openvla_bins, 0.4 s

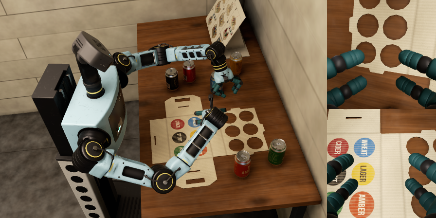R 201 29 1601, 1 -2 100, 99 -11 -1, 64, tips 19 -40 124, 19 40 124, -19 40 124, -19 -40 124. L 299 -61 1657, 35 85 40, -94 33 11, 34, tips 19 25 110, 19 -25 110, -19 -25 110, -19 25 110. Base. Camera 1353, -9 -69 -72

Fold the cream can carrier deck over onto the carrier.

132 156 158 128 128 128 146 128 128 128 128 128 128 128 128 128 128 128 128 143 152 159 151 116 140 78 128 128 128 128 128 128 128 128 128 128 128 128 128 128 128
